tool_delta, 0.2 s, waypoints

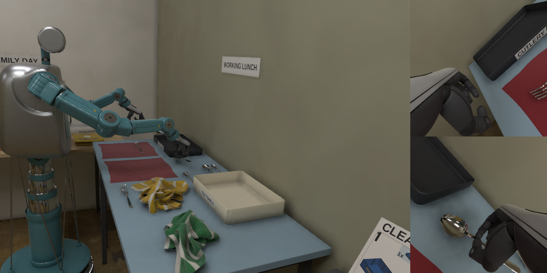R -93 519 1574, 0 100 0, 85 0 52, 0, tips 17 37 106, 19 52 107, 7 44 65. L -421 447 2004, 0 100 0, -92 0 -39, 11, tips 17 -28 106, 18 -66 108, 7 -44 74. Base. Camera 551, 1 24 97, 100 -5 0

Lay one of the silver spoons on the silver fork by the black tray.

R508496498500500500501t500504498i501498499m500500500 L500500500500500500501t500500500i501500500m500500499
